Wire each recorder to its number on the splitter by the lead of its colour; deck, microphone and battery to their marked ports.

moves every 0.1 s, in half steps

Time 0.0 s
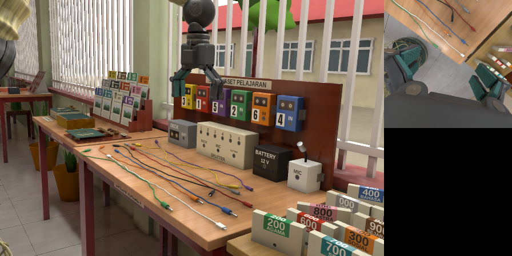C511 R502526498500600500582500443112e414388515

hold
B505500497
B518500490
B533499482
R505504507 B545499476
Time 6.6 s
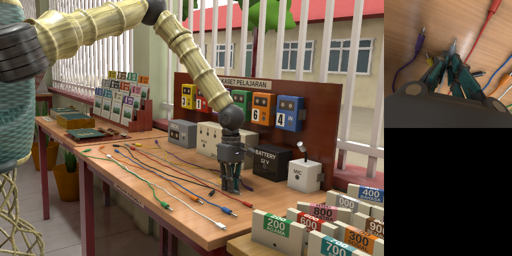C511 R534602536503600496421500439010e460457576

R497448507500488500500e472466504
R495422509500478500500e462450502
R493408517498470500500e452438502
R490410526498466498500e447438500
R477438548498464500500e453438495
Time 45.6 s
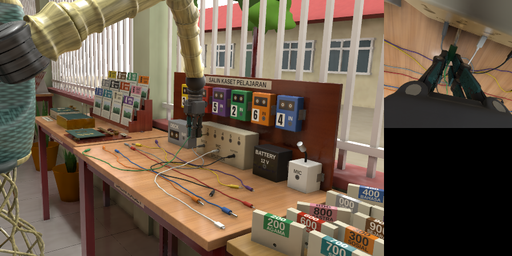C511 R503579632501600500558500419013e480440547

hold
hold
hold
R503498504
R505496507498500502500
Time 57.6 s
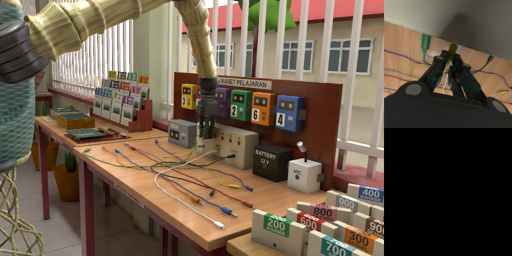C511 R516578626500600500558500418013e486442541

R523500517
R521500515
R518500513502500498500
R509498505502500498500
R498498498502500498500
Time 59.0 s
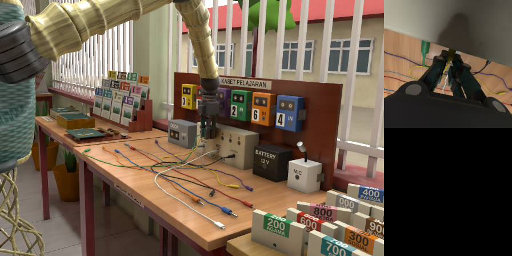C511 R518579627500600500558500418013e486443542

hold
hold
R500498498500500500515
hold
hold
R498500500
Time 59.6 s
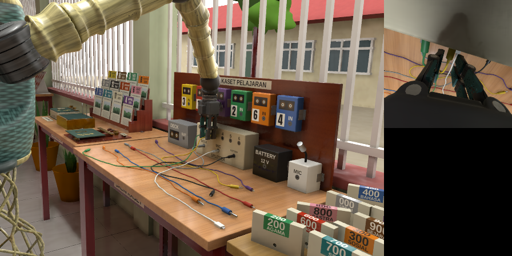C511 R518578627500600500558500418028e486443542

R498498500
R493486497
R486472490500496500500
R466464477500486500500
R448462468500476500500
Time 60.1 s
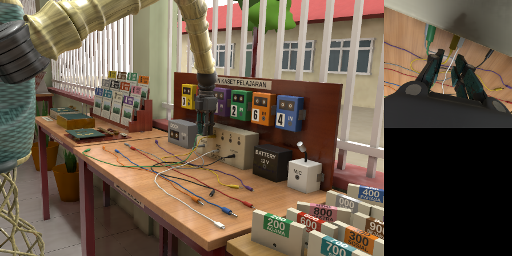C511 R512573624500600500563500423028e484437539

R435472474500468500500
R427484489500464500532e490474485
R421502514500462500500e489492508
R422514533498464500500
R420520543498464502500
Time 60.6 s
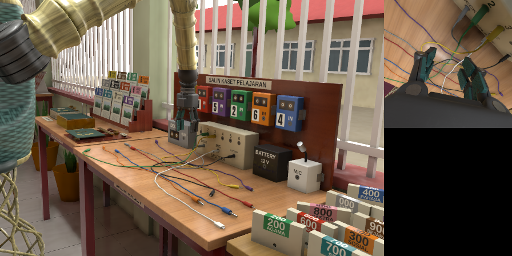C511 R492572626500600500585499448060e480431539

R420522547500462502500
R422522547500462500500e484522541
R422520547500464500500
R422522547502464502500
R421522549502464502500
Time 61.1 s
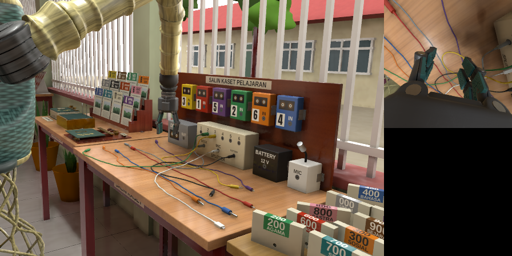C511 R471578639500600500598500481060e475437551

R420522547500464500500
R420522547500462500500e477528546
R420522547502462500500e479532544
R422524547502464500500
R422524545502464502500
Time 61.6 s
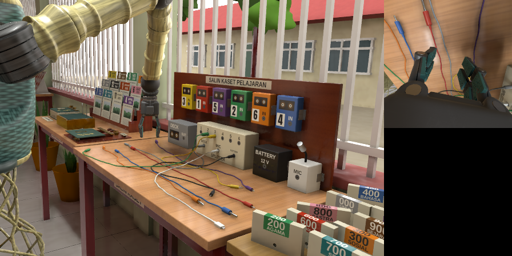C511 R452584650500600500599500513060e467444564

R424526544500464502500
R431528537500466500500
R438530530502470500500e479536536
R459524521502480500500
R477516510500488500500
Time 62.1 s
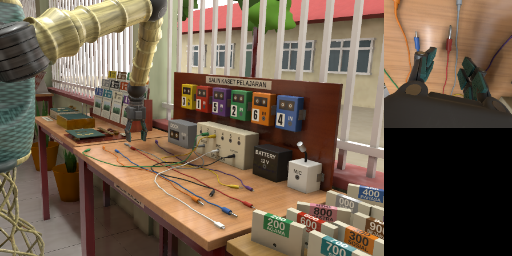C511 R434592660500600499591500541060e461453574

R490506504
R496502501
hold
hold
R502504500502496500464
R500508500502492500500
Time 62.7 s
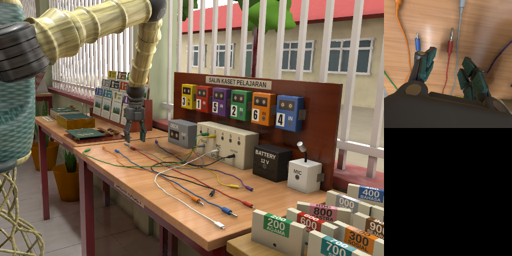C511 R433592660500600500590500543058e460454575

R500516500500488500500
R502524502500482500500
R502534502500480500500
R500538500500482500500
R498532498500488500500
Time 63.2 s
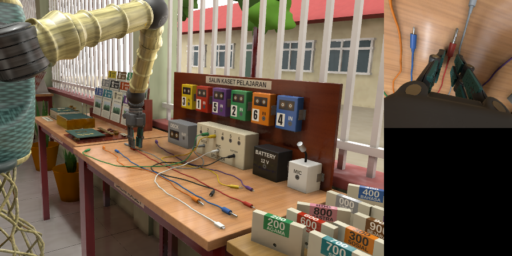C511 R434600660500600500582500557024e461461576

R500520500502494500500
R498510498
R495504497
R493500497500500500500
R493500497
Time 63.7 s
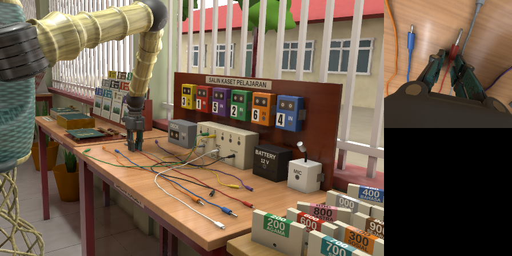C511 R433603660500600500581500559024e461462577

R495504497
R498506498
hold
R500502500
R500502500500500500476
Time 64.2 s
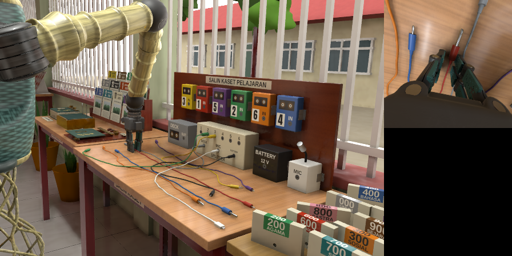C511 R432604659500600500581500559024e461462578

hold
hold
hold
hold
hold
R500488500
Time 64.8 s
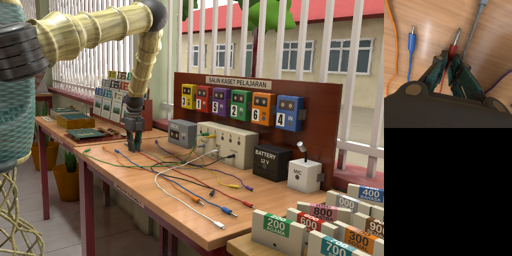C511 R432604659500600500581500559013e461463578

R502470498500506500500e506482489
R506442497500520500500e505460481
R510420496500536500500e498440476
R517408495498548500500
R525414490498552502500
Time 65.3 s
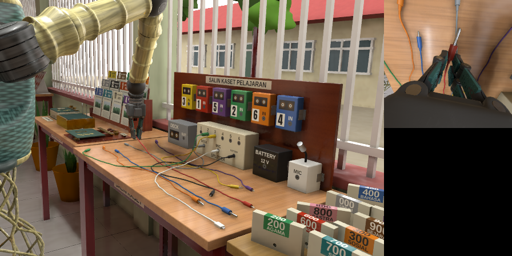C511 R435588658500600501593500537013e461450572

R545434479500554502500
R566456467500554500500
R582476457498554500500e522466460
R590488455498554500500e528476459
R593496451498554500500e528480459
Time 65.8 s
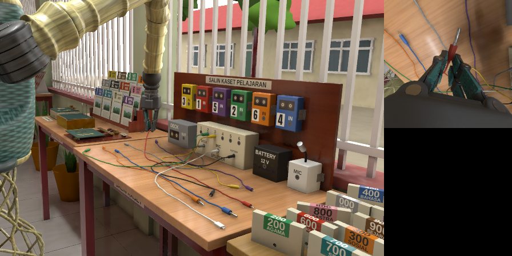C511 R455577648500600501598501482013e465437561

R595494451500554500500e524478462
R595494451500556500500e522480462
R594496453500554498500e521486466
R594500465498554498500
R591504484498552500500
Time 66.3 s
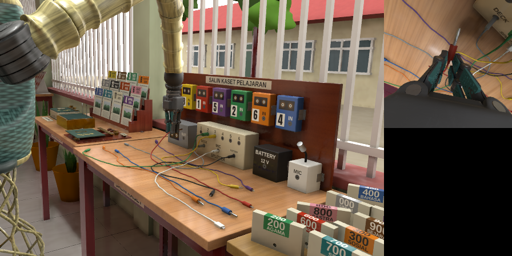C511 R481576637500600501577501436013e471433551

R580514508498548500500
R565520528500540498500
R545514531500524498500
R530506522500510498500
R514500512
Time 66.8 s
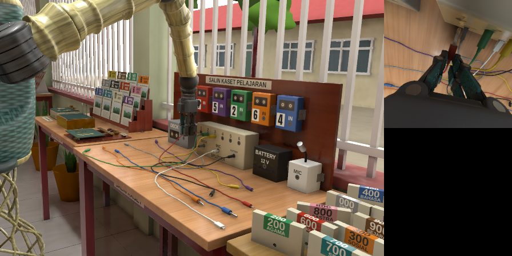C511 R495579642500600500558500419013e473441555

hold
R498500500
hold
hold
hold
R500498502502500500500
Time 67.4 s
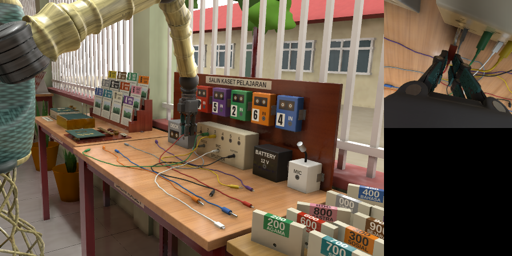C511 R495579642500600500558500419013e473441555

R501498508
R504496510
R507498509
R511500508
R516500510
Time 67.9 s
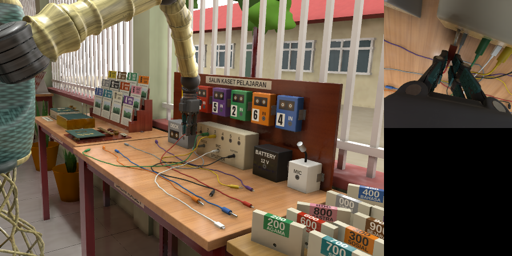C511 R497579645501600501558500419013e474442556

R516498512
R516500512500500498500
R516500514
R518500513
R521498515
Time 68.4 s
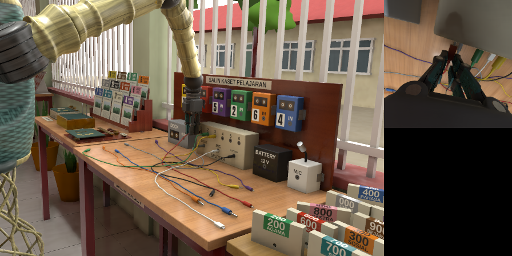C511 R501578647501600500558500419013e474445557

R525500518
R525500518
R521500515502500500500
R513498508
R502498500502500498500
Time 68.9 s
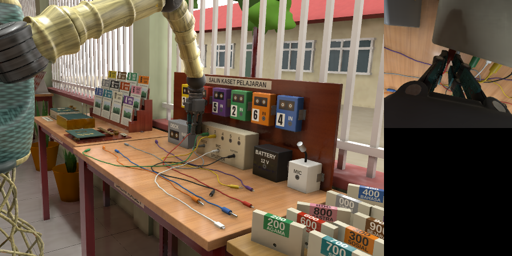C511 R503578649499600500558500418013e476448558

R495498495
hold
hold
R498498498500500500500
hold
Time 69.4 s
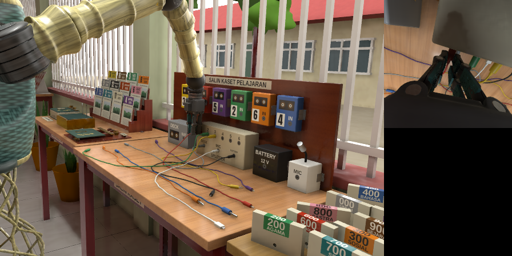C511 R503579648500600500558500419013e475447558

hold
hold
R500498500
hold
hold
hold
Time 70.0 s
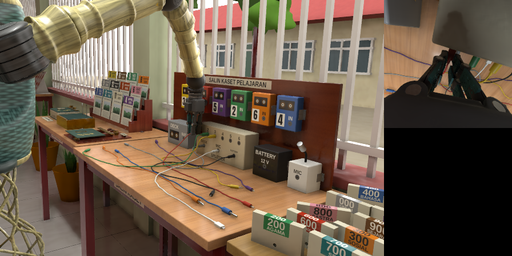C511 R503579648500600500558500419013e475447558

R498498500500500500515
hold
hold
hold
hold
R497492496
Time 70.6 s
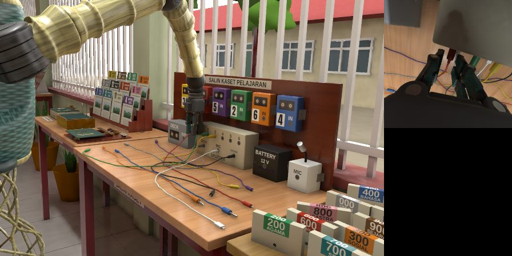C511 R502578648500600500558500419028e475447558

R491480491
R475466482500492500500
R453460469500482500532
R439468475500472500500
R437482496500466500500
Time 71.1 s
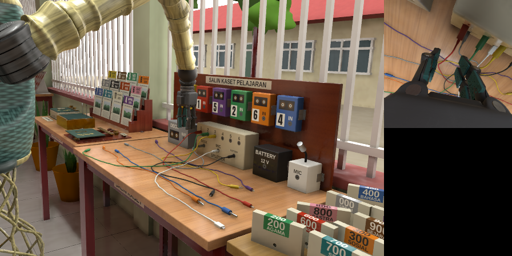C511 R492570643500600501570500429056e472436553

R442502529498462500500
R447518559498462500500e492536538
R450528579500462500500
R453530584500462500500
R451530587500462500500
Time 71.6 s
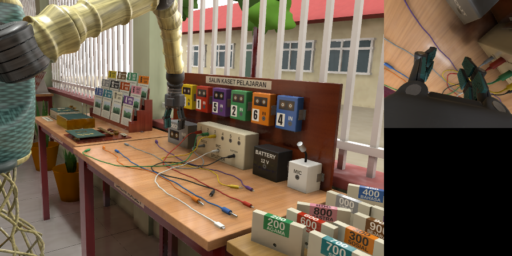C511 R478576661500600499591499458060e468445563

R451528587502464500500
R453530586502462502500
R455530586502462500500e476578552
R453532586502462500500
R453532584502464500500
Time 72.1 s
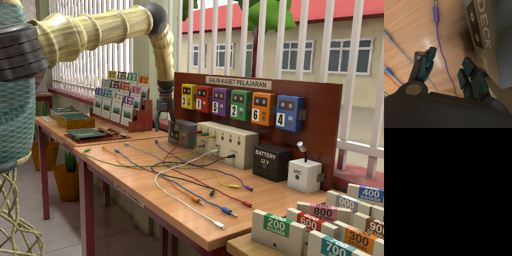C511 R465584685500600499600500493060e461465578

R452534578502464500500
R456536568502468500500
R465532550502474500500
R478524530502482500500
R488512516
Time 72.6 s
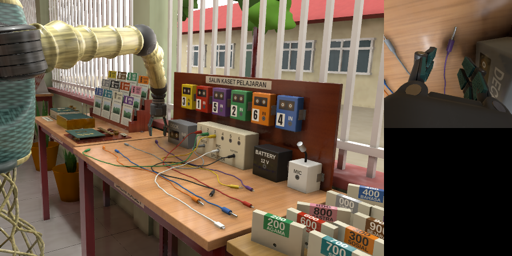C511 R455592698499600499599501517060e450484589

R495504505502498500500
hold
hold
R500500500500500500466
R500510500
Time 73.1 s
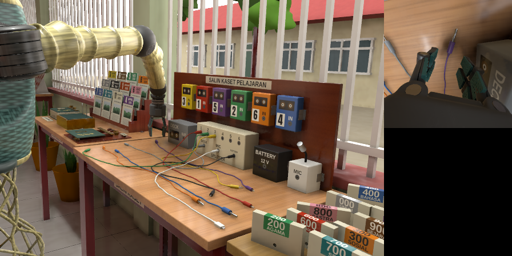C511 R455593699500600500598501517044e449484590

R500522500
R500536500
R500544500
R498540500502500498500
R500528502
